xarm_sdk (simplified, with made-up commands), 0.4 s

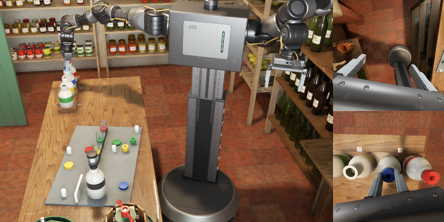R -81 -862 172, 9 -13 -99, -81 -59 0, 29. L 429 344 503, 0 0 -100, 0 -100 0, 110. Base. Camera 1708 202 1187, -81 -20 -55, -24 97 1
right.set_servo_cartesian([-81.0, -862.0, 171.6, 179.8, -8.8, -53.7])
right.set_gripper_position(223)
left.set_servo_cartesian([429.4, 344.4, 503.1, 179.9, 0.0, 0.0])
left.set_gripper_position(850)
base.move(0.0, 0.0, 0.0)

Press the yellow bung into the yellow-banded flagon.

right.set_servo_cartesian([-79.3, -861.4, 175.6, 180.2, -8.4, -54.2])
right.set_gripper_position(355)
left.set_servo_cartesian([429.7, 343.3, 503.9, 180.0, 0.0, 0.0])
